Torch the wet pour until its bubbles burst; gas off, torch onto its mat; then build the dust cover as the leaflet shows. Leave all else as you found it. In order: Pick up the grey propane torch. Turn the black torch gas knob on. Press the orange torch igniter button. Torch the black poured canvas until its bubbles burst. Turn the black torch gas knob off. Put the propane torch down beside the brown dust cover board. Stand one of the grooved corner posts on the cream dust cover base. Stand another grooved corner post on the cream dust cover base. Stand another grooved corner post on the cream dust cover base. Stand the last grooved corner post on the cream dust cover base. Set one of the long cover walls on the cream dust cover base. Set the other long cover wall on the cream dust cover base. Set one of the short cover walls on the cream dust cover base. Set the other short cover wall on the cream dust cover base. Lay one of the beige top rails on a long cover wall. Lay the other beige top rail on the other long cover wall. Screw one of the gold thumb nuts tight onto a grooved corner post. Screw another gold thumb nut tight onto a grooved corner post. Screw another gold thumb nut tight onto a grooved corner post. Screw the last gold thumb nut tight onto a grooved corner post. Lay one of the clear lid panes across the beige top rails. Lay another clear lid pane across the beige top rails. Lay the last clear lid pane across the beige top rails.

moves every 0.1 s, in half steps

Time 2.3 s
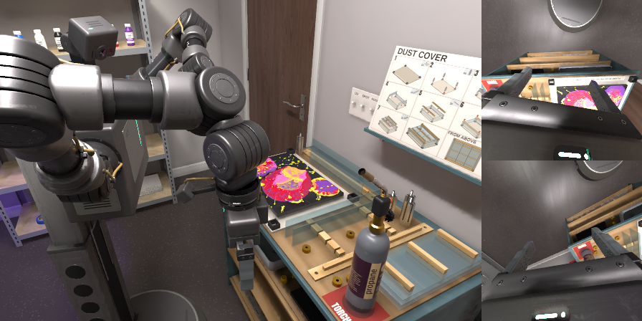C528 R497600351500600500485500599110e436518335 L479613462500600500485500599110e460521520

hold
R500496500 L500496500
R500488500e500488500 L500488500e500488500
R500474500e500474500 L498474501e500474500
R498462501e500462500 L498462501e500462500
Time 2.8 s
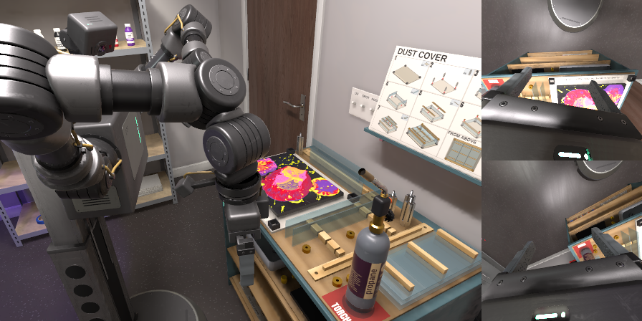C528 R497596350500600500485500599110e436516335 L479609462500600500485500599110e460518520

R498454501e498456501 L498454501e498456501
R498448501e499452503 L501448502e496452501
R501448502e499454503 L501448502e496452501
R501454502e501456502 L500454500e500456500
R500458500e500456500 L500458500e502458499
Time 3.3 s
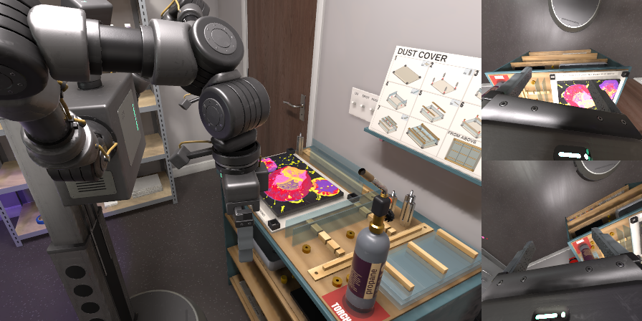C528 R497583351500600500485500599110e436504336 L479596462500600500485500599110e459506520

R500458500e500458500 L500460500e502458499
R500456500e500458500 L500458500e500458500
R500456500e500458500 L500458500e500458500
R498456501e500458500 L498456501e500456500
R498460501e500458500 L498458501e500458500
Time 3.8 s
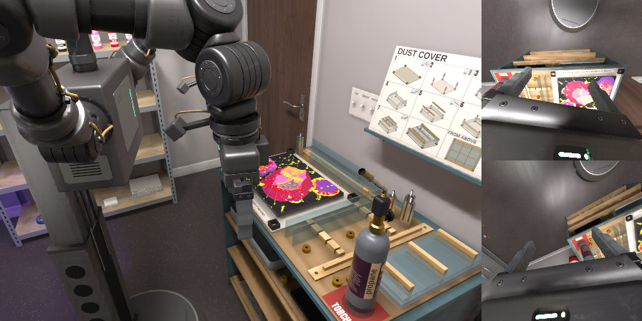C528 R497572351500600500485500599110e436492336 L479585462500600500485500599110e459494520

R500460500e500458500 L500460500e500458500
R500460500e502458499 L500460500e502460499
R501458502e502458499 L500458500e500458500
R501456502e500456500 L501456502e500456500
R500460500e501458497 L501460502e502458499
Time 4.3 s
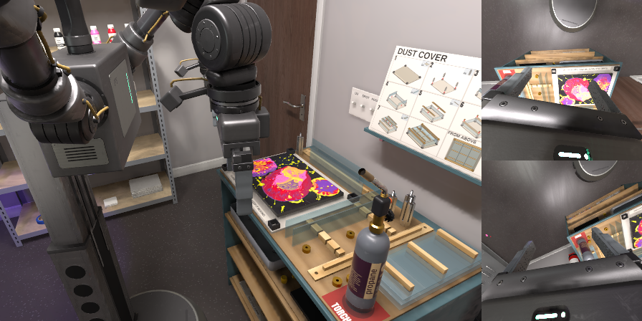C528 R497561351500600500485500599110e436481336 L479573462500600500485500599110e459483520

R498468501e502462495 L498468501e506464500
R498482501e502478495 L498482501e506478498
R500494500 L500494500
hold
hold
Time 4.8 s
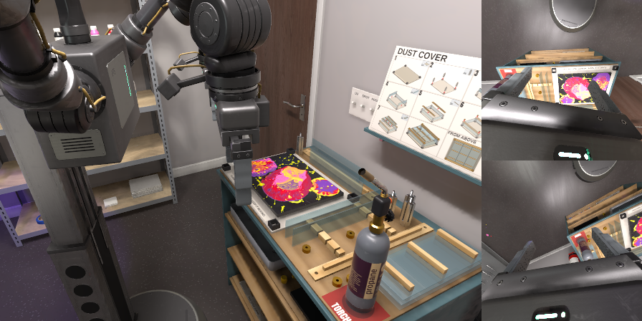C528 R497558350500600500485500599110e437476335 L479570462500600500485500599110e460478520

hold
hold
B500500498
B500500492
B500500482
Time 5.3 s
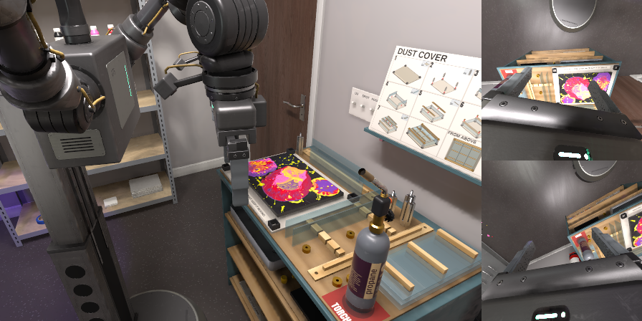C528 R496557349500600500486500599110e435476335 L479570461500600500487500599110e461478519

B500500471
R496500495 B500500460
B500500451
L497498497 B500500443
B500500437
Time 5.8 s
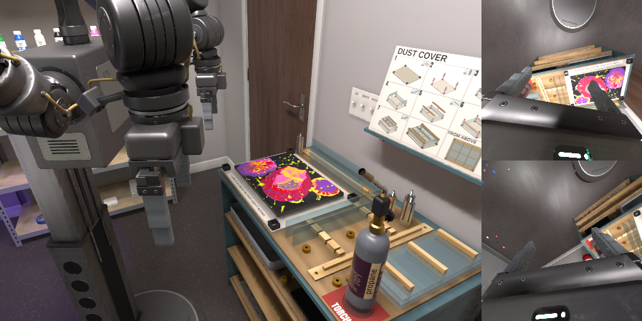C528 R474557330500600500504500600110e415476328 L478570443500600500504500600110e469478506

R498498501 L499500498 B500500431
R498498501 B500500426
B500500423
B500500422
L498498501 B500500423
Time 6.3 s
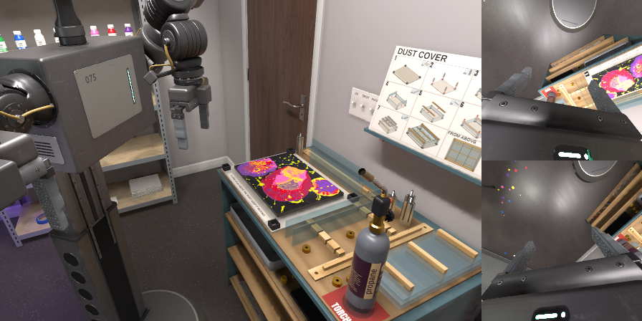C528 R433557309500600500532500595110e376476324 L469570416500600500533500595110e479478480

B500500423
B500500427
B500500431
B500500436
B500500444
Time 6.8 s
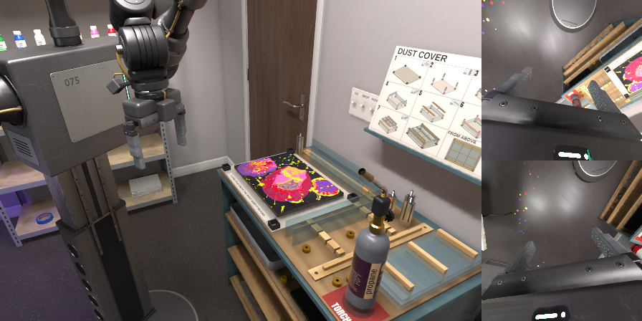C528 R392557301500600500556500583110e340476331 L455570395500600500556500583110e480478453

B500500453
B500500462
R505498502 L503500503 B500500471
B500500482
B500500492
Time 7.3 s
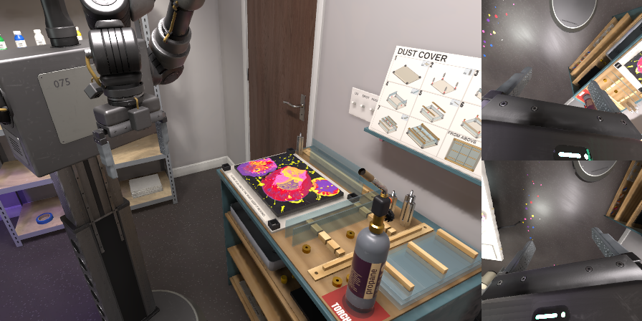C528 R374557301500600500565500576110e323476338 L447570387500600500566500576110e479478440

R504500501 L503500503 B505500499
B516500501
B528500501
B539500500
B548500500
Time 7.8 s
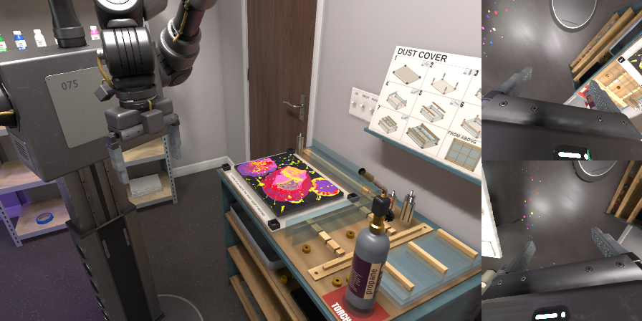C528 R384557293500600500565500576110e331476331 L457570380500600500566500576110e487478433

B556500501
B561500501
B563500500
B563500500
R499498503 B562500500
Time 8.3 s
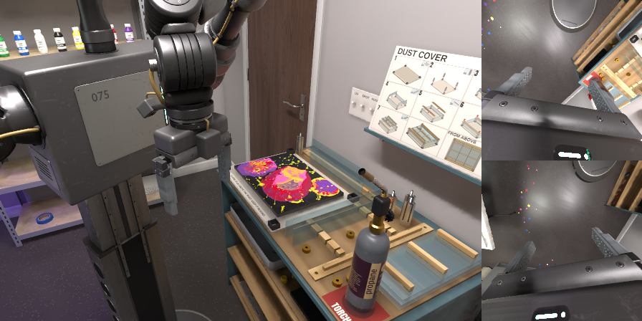C528 R410557270500600500565500576110e357476309 L483570357500600500565500576110e512478411

B557500501
B551500501
B542500500
B531500500
B520500500
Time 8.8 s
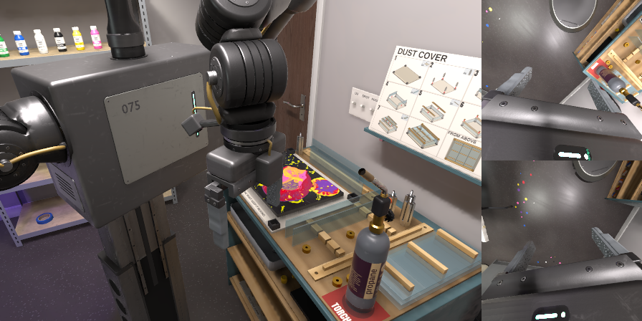C528 R429558254500600500565500576110e376476292 L502571341499600500565500576110e532478394

hold
B501500504
B499500510
B499500518
B500500525
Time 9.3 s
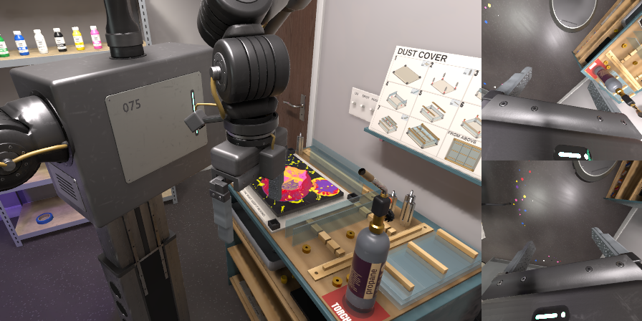C528 R434557255500600500562500578110e381476289 L503570344500600500562500578110e534478396

R509502497 L509502497 B500500533
R508500499 B500500540
B500500546
L498498507 B500500551
R499498504 B500500557
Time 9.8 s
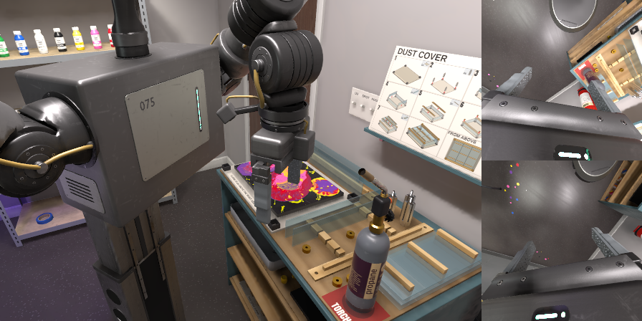C528 R462557256500600500548500588110e401476282 L515570356500600500548500588110e535478412

B500500562
B500500566
B500500570
B500500575
B500500578
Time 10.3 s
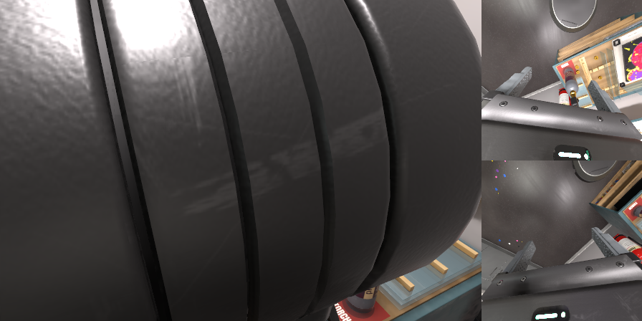C528 R503558269500600500523500597110e437476277 L528570379500600500523500597110e532478437

R499498504 B500500579
B500500582
B500500583
L501500502 B500500584
B500500583
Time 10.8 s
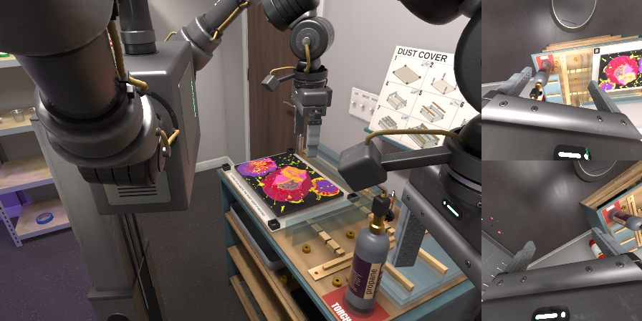C528 R544557296500600500492500600110e478476284 L534570409500600500492500600110e520478465

B500500582
B500500581
R498498501 B500500578
B500500575
B500500572
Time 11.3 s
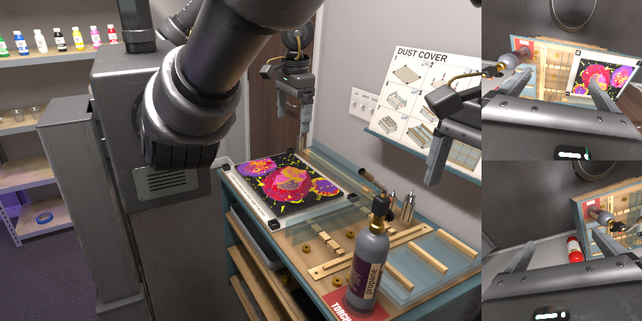C528 R574557334500600500463500593110e515476302 L530570438500600500463500593110e501478488

B500500568
B500500563
B500500559
B500500553
L499500498 B500500547
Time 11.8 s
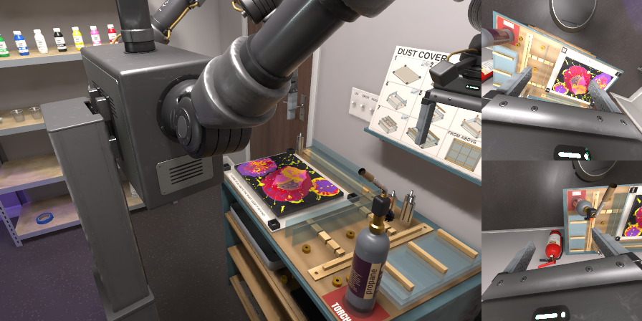C528 R588557367500600500443500582110e539476324 L522570459500600500443500582110e481478501

R499500496 B500500540
R499500496 B500500534
B500500527
L499498498 B500500520
R499500498 L499498498 B500500513
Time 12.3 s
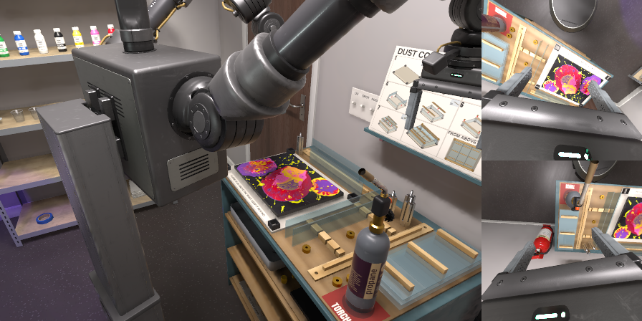C528 R592557383500600500434500575110e549476337 L517570467500600500434500575110e470478506

R499500496 L501500497
hold
hold
hold
hold
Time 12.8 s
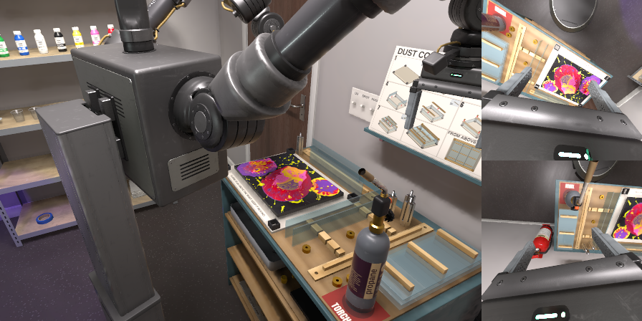C528 R592557383500600500434500575110e550476337 L517570467500600500434500575110e469478506

hold
hold
R500500500501498502500
R499504498506496504500
R500510494511492507500
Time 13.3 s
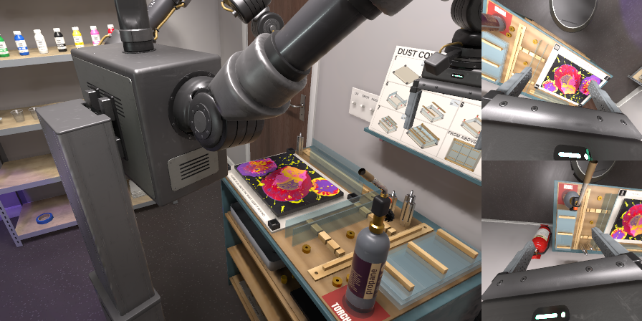C528 R592558383498600503432497574110e550477337 L517570468500600500434500575110e469478506

R501516491517488511500
R503522490522482516500
R502528489530476519500
R503532490538472519500
R503536490544468517500
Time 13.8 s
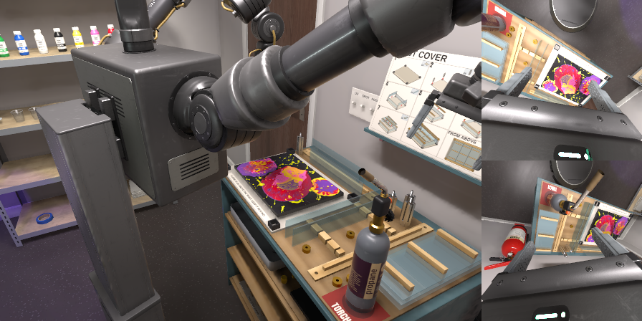C528 R593565381480594526422468553110e553488326 L517570468500600500434500575110e469478506

R503540490551464514500
R504544492560464509500
R506550492567464505500
R504554494569464498500
R503556497573468492500
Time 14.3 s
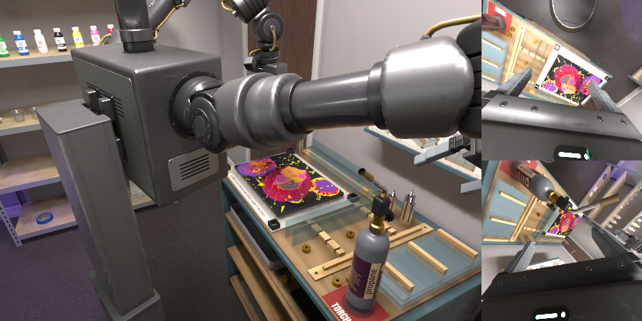C528 R594578378460566564414449499110e558511314 L517570467500600500434500575110e469478506

R503558501578472486500e513622470
R501562504578476480500e514626480
R499568504574482477500e511622494
R496580506571490474500e506626500
R491600503562500477500e502628506
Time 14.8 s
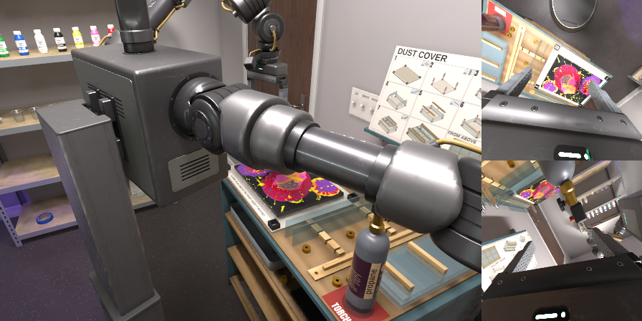C528 R594596379456521587411482459110e561544309 L517570467500600500434500575110e469478506

R483622499549504483500e499618515
R472638493535508490500e494612519
R462634488521508495500e491598522
R456620488511506496500
R456598490508504497500
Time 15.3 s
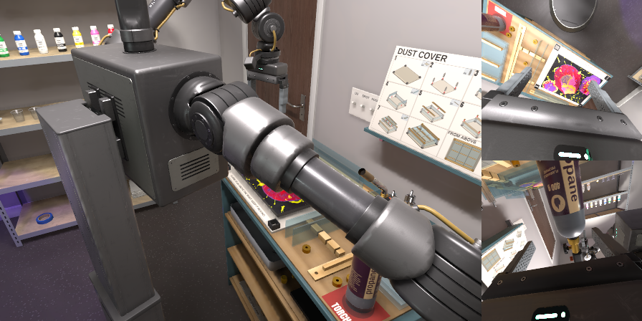C528 R585630377461501592408499461110e559571314 L517570467500600500434500575110e469478506

R463572491504502499500
R473550494
R485526499499500498500
hold
hold
hold
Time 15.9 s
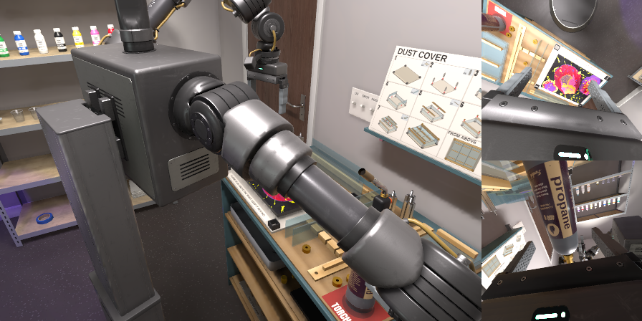C528 R580639376462500592408500462110e557578316 L517570467500600500434500575110e469478506

R495500510
R489500523
R478498541
R473498556
R471498563
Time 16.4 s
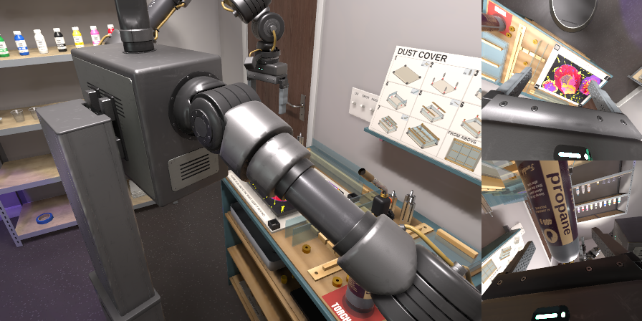C528 R576639384462500592408500462110e555581315 L517570467500600500434500575110e469478506

R473498564
R477500556
R479500545
R487500530
R493500517
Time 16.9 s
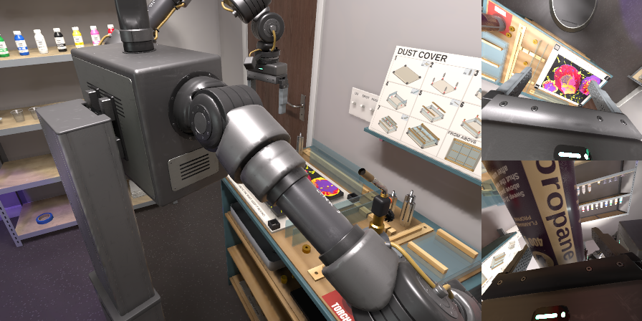C528 R571639397462500592408500462110e550587314 L517570467500600500434500575110e469478506

hold
hold
R500498500500500500460
R498498501500500500460
R498500501500500500460
R500500500500500500460
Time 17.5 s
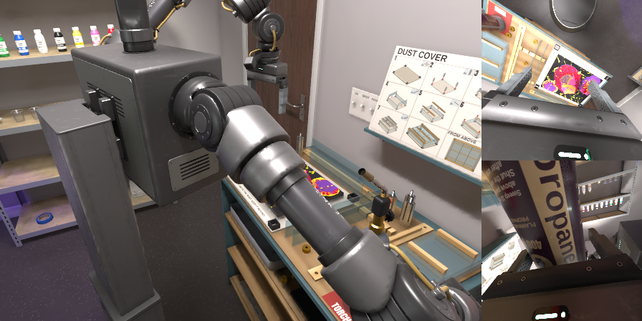C528 R570639398462500592408500462091e549587314 L517570467500600500434500575110e469478506

R500500500500500500460
R498500501500500500460
R498500501500500500490
R498500501500500500490
R497500499500500500490
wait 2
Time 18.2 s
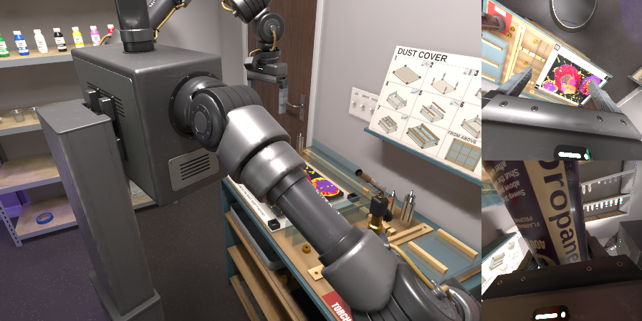C528 R571639398462500592408500462073e550587314 L517570468500600500434500575110e469478506

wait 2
R498496501 L500498500500498500460
R498488501 L501498502499494498460
R500476500 L504496505499488496460
R501460502 L506494511499482496460
R501450508501502496500 L509492514498472494466
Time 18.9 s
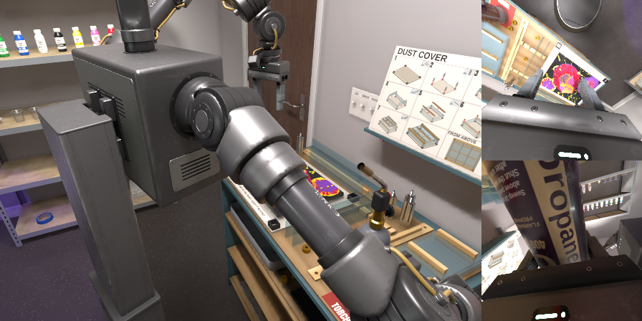C528 R571634398462501592408500462073e548586312 L519569469502600499426502568063e469478507

R503440514500504494500 L512492517495466491500
R509434527500508487500 L515490520494460489500
R515434537500512481500 L518488521495458491500
R522438552500516475500 L518486521495456491500
R527442561499520471500 L518486521492456490500
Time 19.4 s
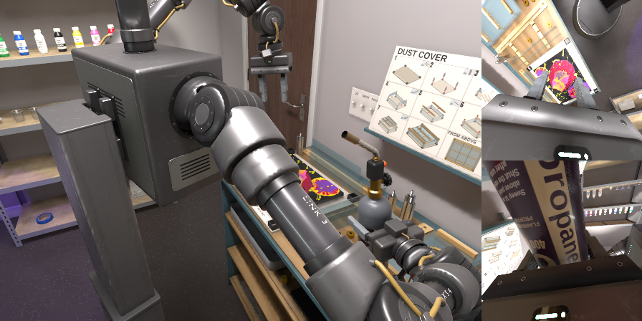C528 R575619407472507596405514471073e541586307 L524566474511599497407511535050e467480513

R533446573497524467500 L518488521490456491500
R536450581497528461500 L518488521490456491500
R535452585496528457500 L518488523491456492500
R532452582496530457500 L518488523491456492500
R531452578496530457500 L518488521490456491500
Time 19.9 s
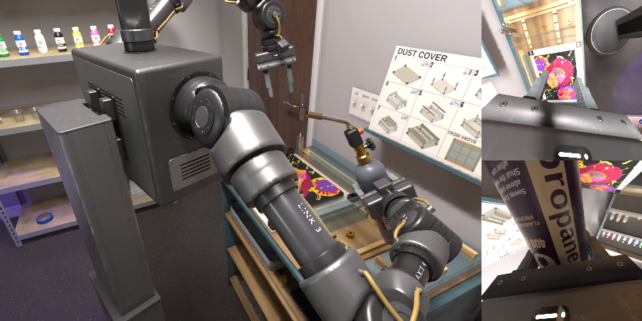C528 R584608429501516599412547494073e540593311 L529563480520598495402520494050e465482519

R528452575496528457500 L517488519490456491500
R525450572496528457500 L517486519489458491500
R519448569496530457500 L518486521487458492500
R514448567496530457500 L518488521487456492500
R512446566496528457500 L518486521487456492500
